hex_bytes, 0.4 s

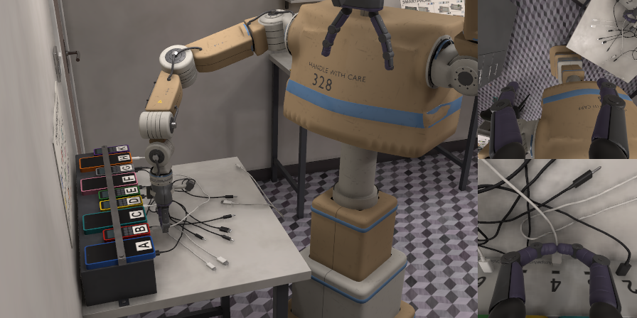R -220 840 1281, -3 100 -1, 27 0 -96, 0, tips 0 -8 130, 0 7 131. L 232 311 1094, 0 100 0, -72 0 69, 126, tips 0 75 146, 0 -74 147. Base. Camera 870, -1 44 90, 100 2 0

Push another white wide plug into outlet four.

7FA7F37E38BE7F17F6FFF800800800800800800800800800800800800000800800800800800800800800800
